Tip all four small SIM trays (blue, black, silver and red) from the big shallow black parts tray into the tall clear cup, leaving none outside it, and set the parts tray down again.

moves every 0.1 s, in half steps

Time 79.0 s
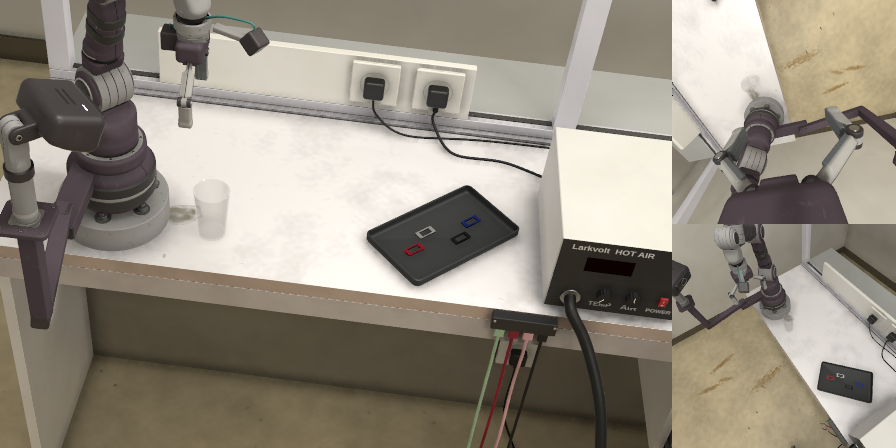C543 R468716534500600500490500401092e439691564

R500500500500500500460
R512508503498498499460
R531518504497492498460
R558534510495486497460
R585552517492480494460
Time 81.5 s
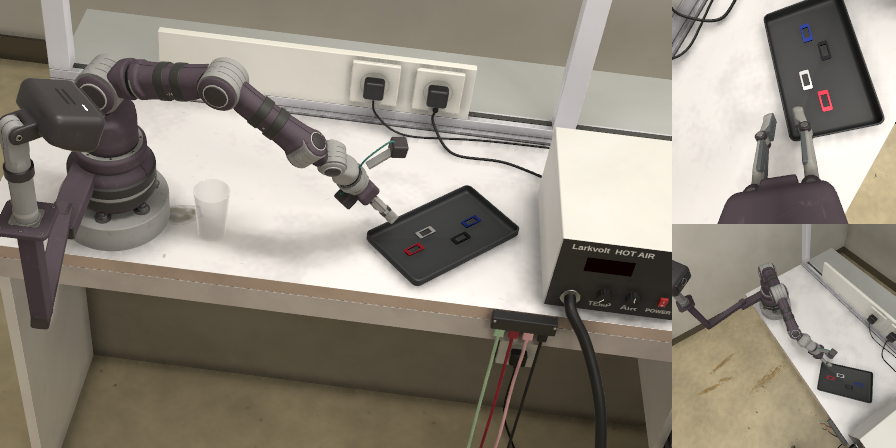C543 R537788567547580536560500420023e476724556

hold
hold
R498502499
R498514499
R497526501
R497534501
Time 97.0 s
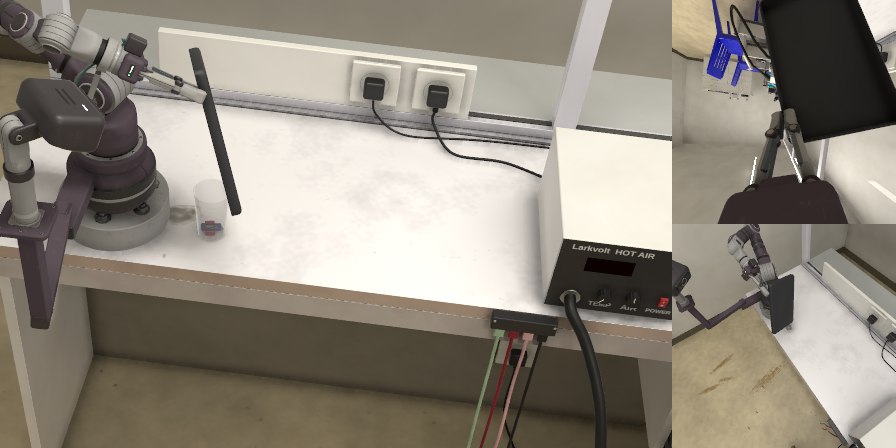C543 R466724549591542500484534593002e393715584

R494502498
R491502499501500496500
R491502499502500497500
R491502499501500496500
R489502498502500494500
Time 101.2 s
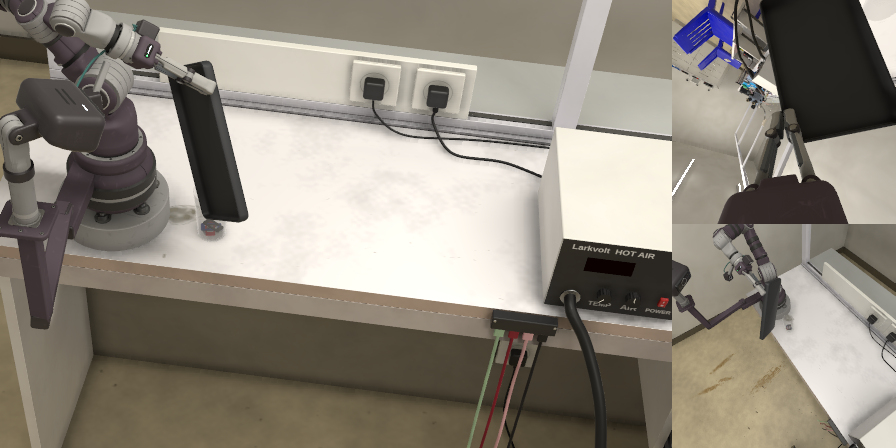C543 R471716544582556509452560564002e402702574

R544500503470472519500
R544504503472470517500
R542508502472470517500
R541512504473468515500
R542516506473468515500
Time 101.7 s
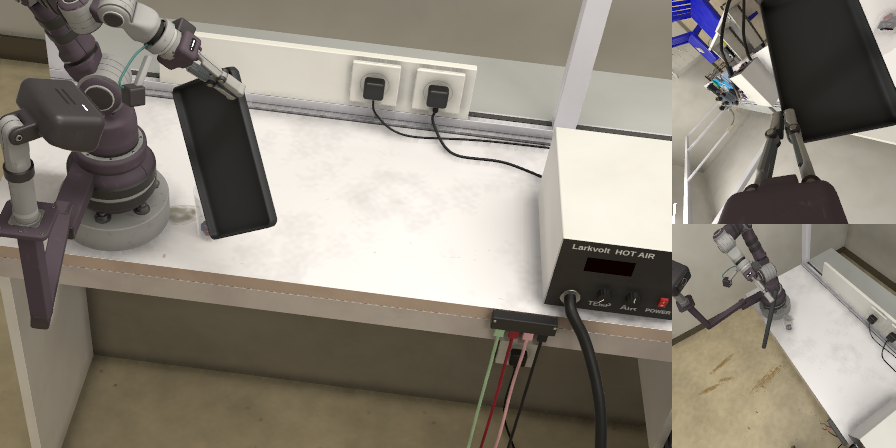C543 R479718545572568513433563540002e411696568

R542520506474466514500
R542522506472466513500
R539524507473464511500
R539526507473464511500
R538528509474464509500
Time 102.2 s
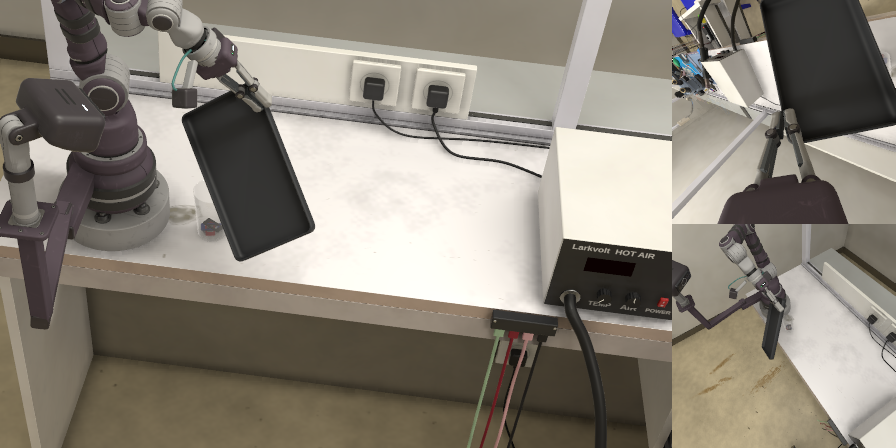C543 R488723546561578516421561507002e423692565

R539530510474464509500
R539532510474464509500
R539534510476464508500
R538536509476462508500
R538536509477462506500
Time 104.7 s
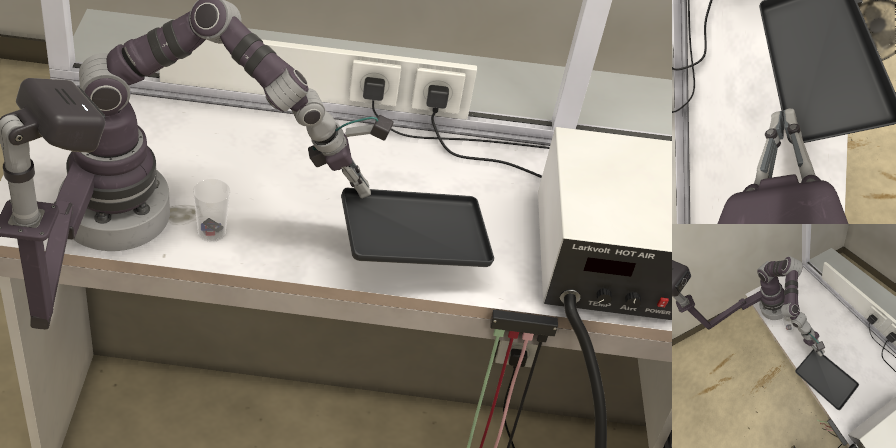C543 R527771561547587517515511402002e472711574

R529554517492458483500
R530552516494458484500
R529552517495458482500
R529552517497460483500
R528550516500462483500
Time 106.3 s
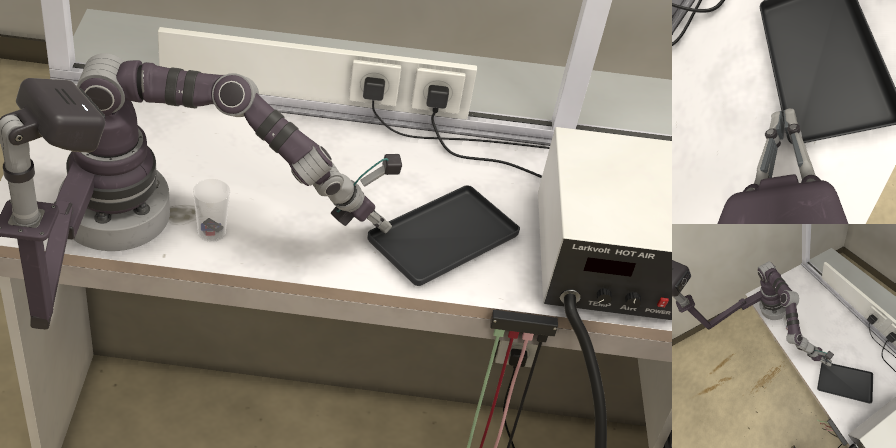C543 R537795567551578537560500420002e480735563

R500502500499500502517
hold
hold
hold
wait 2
R500500500500500500500
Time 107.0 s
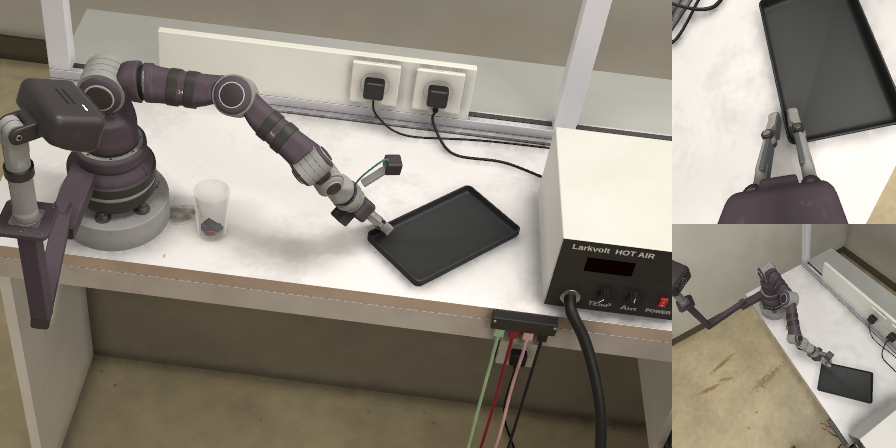C543 R537796567550578537560500420014e480735563

hold
hold
hold
R500492500
R499482502
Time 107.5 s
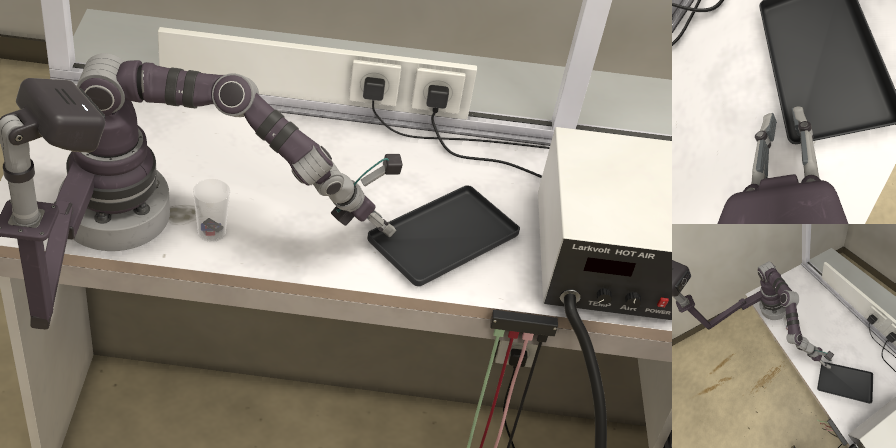C543 R537795567550578537560500420023e480735563

R497464498
R493442496e497464512
R488422492500500500514
R483406489
R481408485500500500523
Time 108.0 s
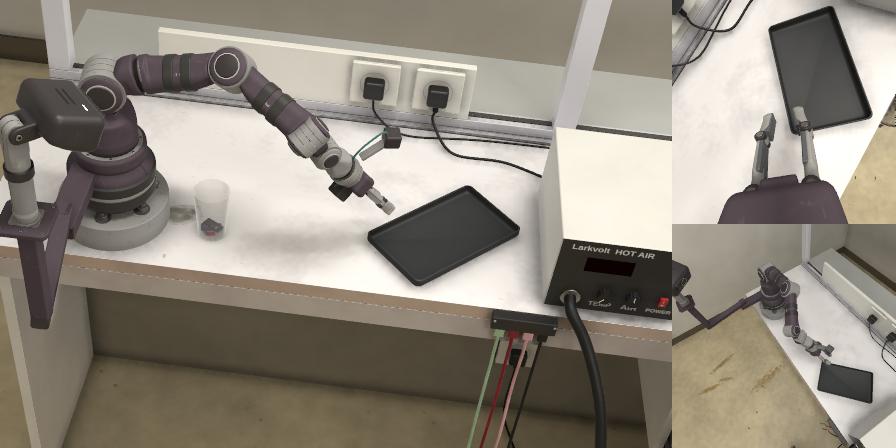C543 R535780566550578537559500420026e479726566

R482422488e478444493
R485448490e482458490
R492472494
hold
hold
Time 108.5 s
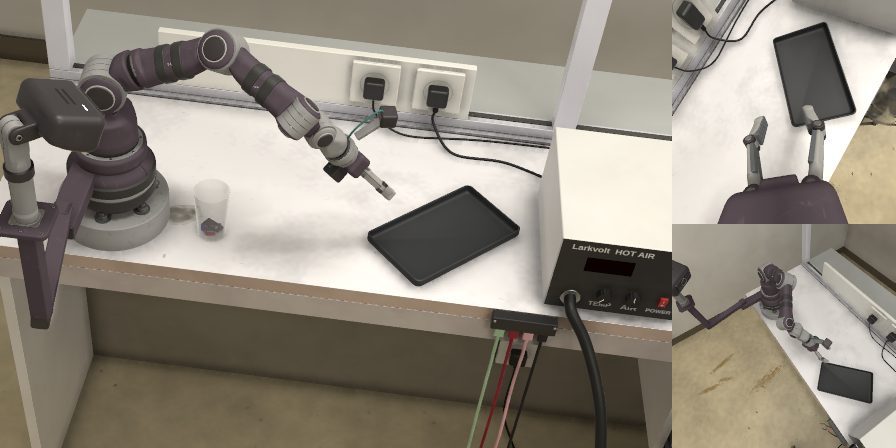C543 R533771564550578537560500420046e476717565

hold
hold
hold
hold
hold
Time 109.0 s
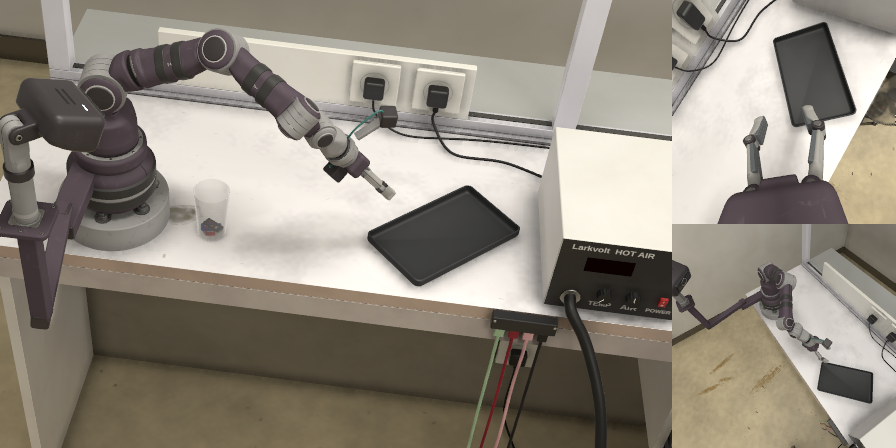C543 R533771564550578537560500420046e476717564

hold
hold
hold
hold
hold
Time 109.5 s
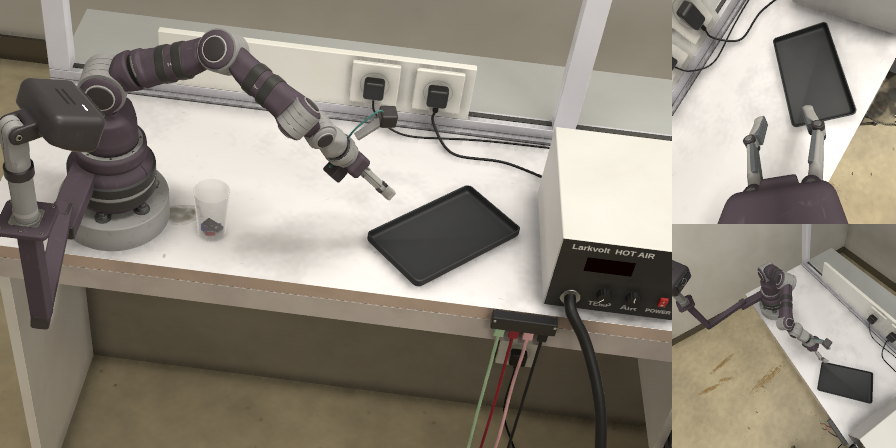C543 R533771564550578537560500420046e476717564

done
